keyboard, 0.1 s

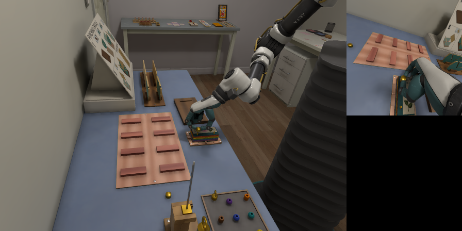R 118 496 627, -5 96 -27, -99 0 17, 4, tips 18 33 106, 18 59 107, 6 44 66, -10 42 59, -21 40 54. Base. Camera 1310, 3 57 82, 100 -5 0

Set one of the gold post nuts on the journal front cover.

> f2 s1 x3
